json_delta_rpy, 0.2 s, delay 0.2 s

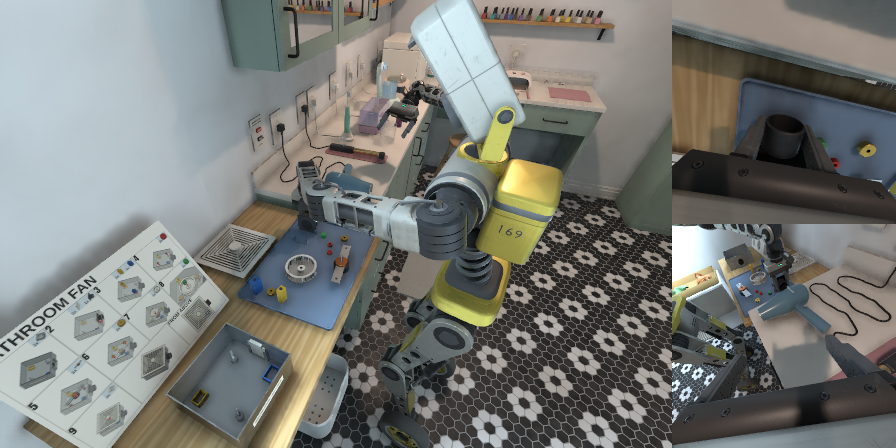R 442 -464 241, 14 81 -57, 98 -17 0, 110. L 539 -10 40, 0 1 -100, -98 -18 0, 48. Base. Camera -21 692 773, 41 -65 -64, -85 -53 0

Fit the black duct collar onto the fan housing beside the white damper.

{"left": {"position": {"x": -7.4, "y": 18.5, "z": 36.8}, "grip": 0.35}}
